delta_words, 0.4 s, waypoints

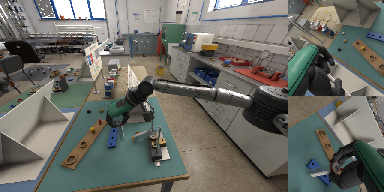R -103 352 330, -10 96 25, -97 -4 -23, 15, tips 15 32 124, 24 64 125, 6 60 124, -10 42 56, -22 42 51. L -452 193 259, 1 100 1, -38 1 -93, 20, tips 16 -22 107, 17 -71 108, 6 -43 74, -10 -40 66, -21 -39 59. Base. Head -8 29. Camera 540, 1 54 84, 100 -1 0

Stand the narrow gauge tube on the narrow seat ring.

R right 102 up 12 near 6 tipnear 1 cw 4 tipright 1 close 14t503516495i498488496m500496498r499500500l501500501 L right 0 tipaway 0 open 1t500500500m500500499r500500499l499500500
